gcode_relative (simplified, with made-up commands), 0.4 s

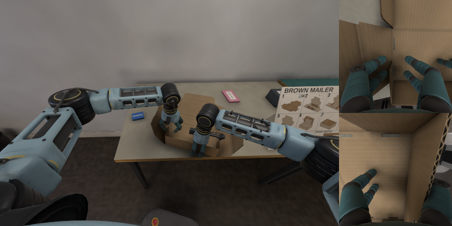R 450 -38 16, 2 0 -100, -100 1 -2, 78, tips 19 -47 131, 19 47 131, -19 47 131, -19 -47 131. L 499 110 56, 9 0 -100, -1 -100 0, 37, tips 19 27 131, 19 -27 131, -19 -26 131, -19 27 131. Base. Camera 128 21 553, 67 18 -72, 25 -97 0

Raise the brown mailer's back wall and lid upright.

T1 G91 G1 X0.0 Y0.0 Z0.0 A0.0 B0.0 C0.0 S79.2
T1 M100 (thumb) 0.0 -1.0 -0.4
T1 M100 (middle) 0.0 -1.1 0.0
T2 G91 G1 X24.0 Y2.5 Z12.2 A0.0 B0.0 C-0.5 S37.3
